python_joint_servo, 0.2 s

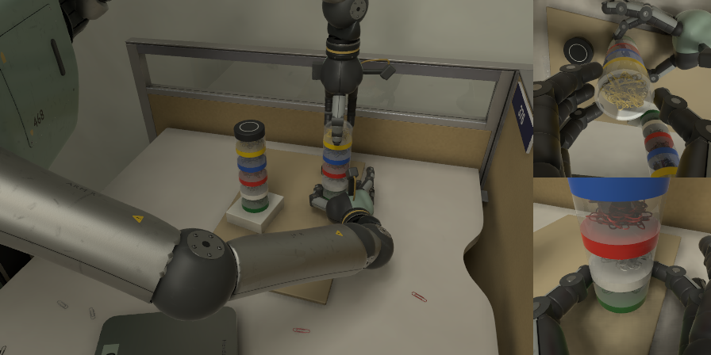R joints 64 17 -94 54 -13 51 138, 620 106 39, -7 98 -19, 99 9 6, 51, tips 0 -36 144, 23 78 145, 0 32 146, -23 77 145. L joints 121 12 -129 79 -64 36 -129, 619 114 184, 0 -1 -100, -23 -97 0, 57, tips 0 39 145, 23 -27 147, 0 -35 146, -23 -26 147. Torso joints 637. Base. Camera 468 -632 609, 0 81 -59, 100 -4 -5
right.servo_j([1.119, 0.300, -1.636, 0.942, -0.235, 0.893, 2.408])
right.gripper.move(0.051)
right.move_thumb(0.000, -0.036, 0.144)
right.move_index(0.023, 0.078, 0.145)
right.move_middle(0.000, 0.032, 0.146)
right.move_ring(-0.023, 0.077, 0.145)
left.servo_j([2.113, 0.207, -2.255, 1.374, -1.111, 0.621, -2.244])
left.gripper.move(0.057)
left.move_thumb(0.000, 0.039, 0.145)
left.move_index(0.023, -0.027, 0.147)
left.move_middle(0.000, -0.035, 0.146)
left.move_ring(-0.023, -0.026, 0.147)
torso.move(0.637)
base.move(0.000, 0.000, 0.000)

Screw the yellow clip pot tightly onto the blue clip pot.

right.servo_j([1.119, 0.301, -1.636, 0.943, -0.233, 0.893, 2.406])
right.gripper.move(0.036)
right.move_thumb(0.000, -0.006, 0.135)
right.move_middle(0.000, -0.014, 0.126)
right.move_ring(-0.023, 0.078, 0.145)
left.servo_j([2.059, 0.235, -2.154, 1.350, -1.219, 0.554, -1.793])
left.gripper.move(0.062)
left.move_thumb(0.000, 0.043, 0.145)
left.move_index(0.023, -0.032, 0.147)
left.move_middle(0.000, -0.039, 0.146)
left.move_ring(-0.023, -0.031, 0.147)
